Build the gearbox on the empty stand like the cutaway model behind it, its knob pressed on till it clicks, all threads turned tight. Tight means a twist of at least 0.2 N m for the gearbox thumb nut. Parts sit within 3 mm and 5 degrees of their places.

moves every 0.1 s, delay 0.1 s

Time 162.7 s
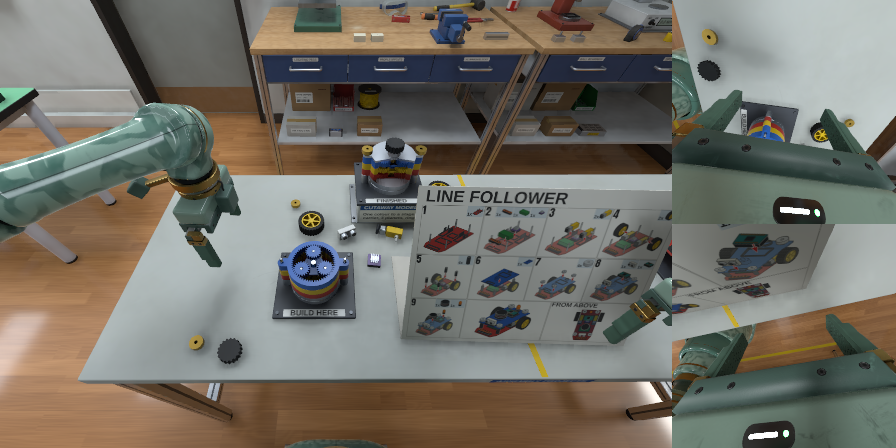C550 R627619294500599489600500500110e626587231 L446611336501600500506500600110e392559292 E500550

L440500509
L443500508
L457500506
L472500504
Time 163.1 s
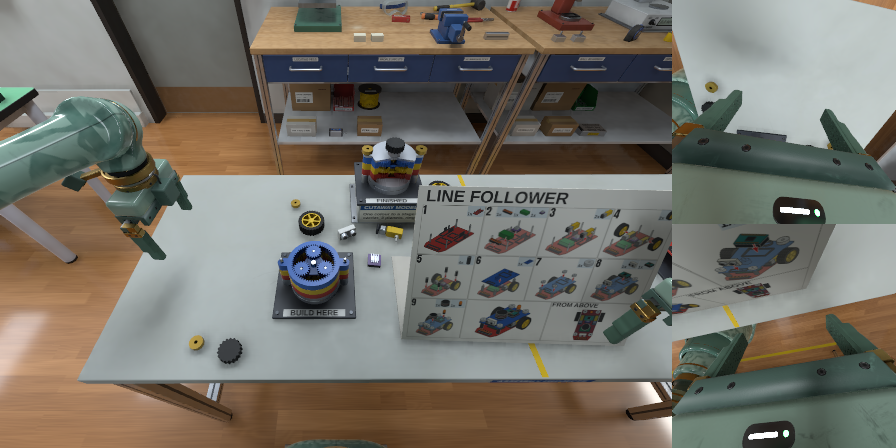C550 R627619294500599489600500500110e626587231 L421611340501600500506500600110e381558281 E500550

L486500502
hold
hold
hold
hold
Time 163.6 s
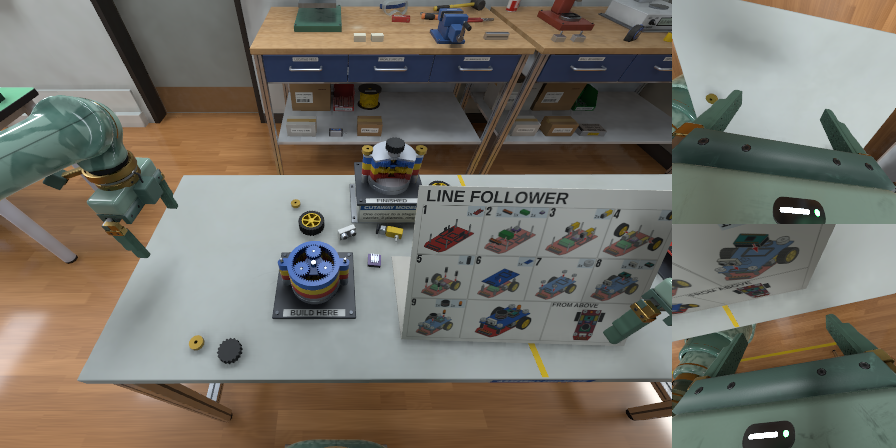C550 R627619294500599489600500500110e626587231 L416611341500600500506500600110e379557278 E500550

hold
L501499500
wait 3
R501499500
R508494502501497497500
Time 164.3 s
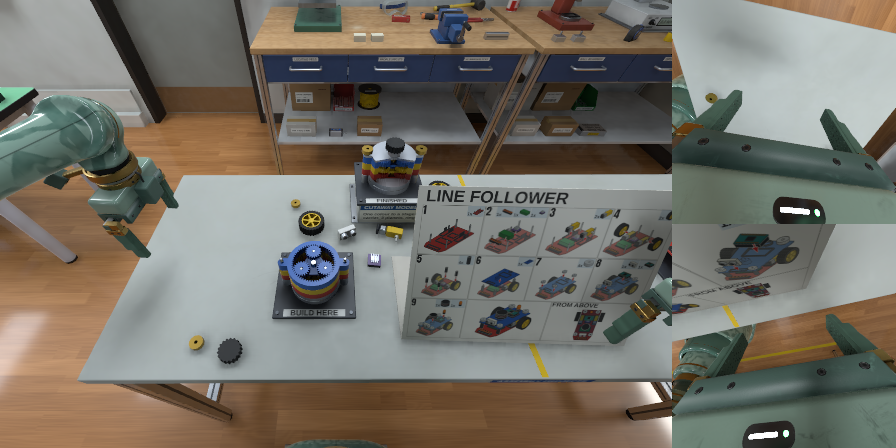C550 R627619294500599489600500500110e626587231 L416611341500600500506500600110e379557279 E500550

R522485505501493492500
R536474509501487486500
R549459514501482480500
R558443518500478475500
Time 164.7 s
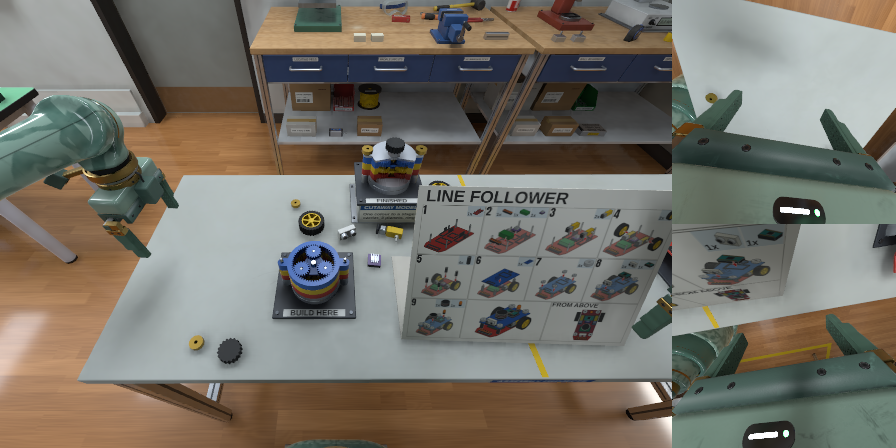C550 R638611297516598492598485514110e629582232 L416611341500600500506500600110e379557279 E500550

R561426522498475470500
R558411525496472466500
R550398527492472464500
R538391526489474463500
